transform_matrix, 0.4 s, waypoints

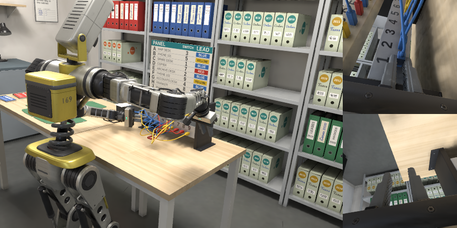R 361 -484 186, 49 -9 -86, 17 98 0, 29. L 585 8 80, 34 -94 0, 0 0 -100, 12. Base. Camera -805 -940 647, 84 46 -30, 50 -86 7
right matrix: -0.851 0.175 0.495 0.361 0.152 0.985 -0.086 -0.484 -0.502 0.002 -0.865 0.186; gripper: 0.029
left matrix: -0.939 0.005 0.344 0.585 -0.344 -0.002 -0.939 0.008 -0.004 -1.000 0.004 0.080; gripper: 0.012
base: 0.000 0.000 0.000

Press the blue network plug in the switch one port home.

right matrix: -0.852 0.175 0.493 0.362 0.153 0.985 -0.085 -0.485 -0.500 0.003 -0.866 0.185
left matrix: -0.932 0.002 0.362 0.587 -0.362 0.001 -0.932 0.008 -0.002 -1.000 0.000 0.080; gripper: 0.000
